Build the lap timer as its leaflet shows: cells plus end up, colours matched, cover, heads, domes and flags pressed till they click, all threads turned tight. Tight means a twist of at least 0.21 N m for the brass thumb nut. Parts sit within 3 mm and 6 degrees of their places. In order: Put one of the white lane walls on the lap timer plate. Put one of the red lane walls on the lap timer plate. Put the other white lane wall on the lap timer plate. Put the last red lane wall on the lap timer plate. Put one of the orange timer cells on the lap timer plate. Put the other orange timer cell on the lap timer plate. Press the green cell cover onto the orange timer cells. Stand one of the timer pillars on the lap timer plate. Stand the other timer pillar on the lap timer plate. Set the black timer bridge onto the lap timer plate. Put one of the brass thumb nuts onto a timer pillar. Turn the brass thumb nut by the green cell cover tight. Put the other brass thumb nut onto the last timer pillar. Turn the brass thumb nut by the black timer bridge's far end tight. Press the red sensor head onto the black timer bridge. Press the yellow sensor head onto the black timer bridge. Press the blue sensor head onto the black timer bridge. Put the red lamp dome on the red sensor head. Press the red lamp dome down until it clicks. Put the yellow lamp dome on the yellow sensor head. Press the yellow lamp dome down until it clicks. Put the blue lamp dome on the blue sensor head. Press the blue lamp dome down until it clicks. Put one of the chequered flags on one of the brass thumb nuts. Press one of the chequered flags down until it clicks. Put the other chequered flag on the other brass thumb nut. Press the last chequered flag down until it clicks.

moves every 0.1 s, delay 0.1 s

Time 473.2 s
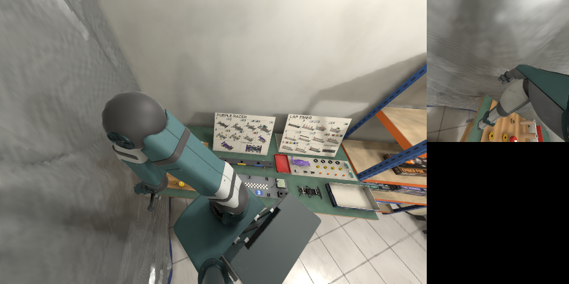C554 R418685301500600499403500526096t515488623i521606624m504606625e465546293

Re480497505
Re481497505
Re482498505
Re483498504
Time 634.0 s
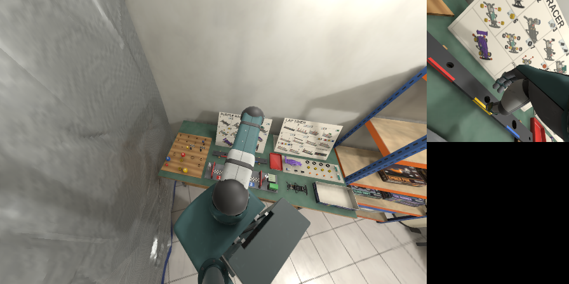C554 R553750399512599498519500598035t515522625i524572625m507572625e541610361

R500517499
R500511500
R500508499i500499500
hold
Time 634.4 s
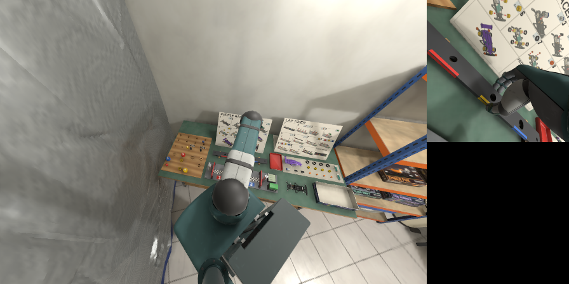C554 R553756400512599498519500598039t514519625i524574625m507572625e541616361

Rt501504499
Rt501505499i500497500
Rt501507499
Rt501512498i499494499m499495499
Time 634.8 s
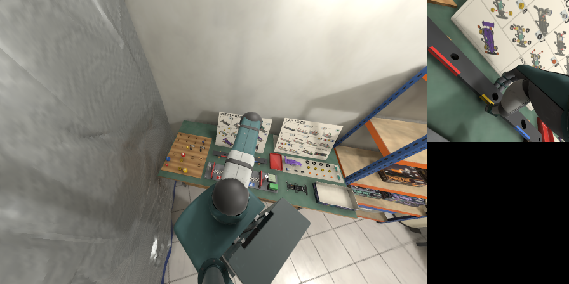C554 R553758399512599498519500598041t514518625i524574626m507574625e541617361

Rt502517497i499492498m499493498
hold
R500499501
R500493501
R500485500t501516497
